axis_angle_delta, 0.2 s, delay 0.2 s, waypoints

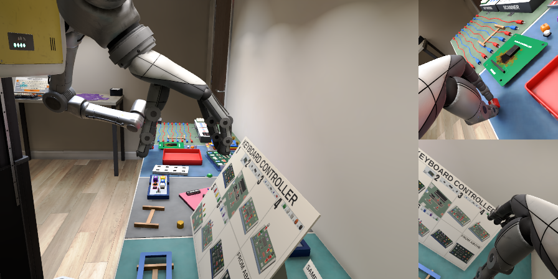R 625 -260 343, 4 2 -100, 91 41 5, 104, tips 9 -10 133, 25 112 135, 7 113 135, -11 113 131. L 197 586 38, -1 5 -100, 15 -99 -5, 2, tips 16 -38 135, 18 -64 135, 7 -47 74, -11 -44 66. Base. Camera 753 -665 480, -20 94 -28, 97 22 6

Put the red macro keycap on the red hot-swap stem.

right position: 0.0 0.0 0.0; rotation: 0.46 -0.88 -0.11 0.5
left position: 0.0 0.0 0.4; rotation: -0.01 -0.01 -1.00 0.5; gripper: 0.0; thumb: 0.1 -0.6 -0.2; index: 0.1 0.5 -0.2; middle: 0.0 0.0 -0.1; ring: 0.0 -0.1 0.0
base: 0.0 0.0 0.0
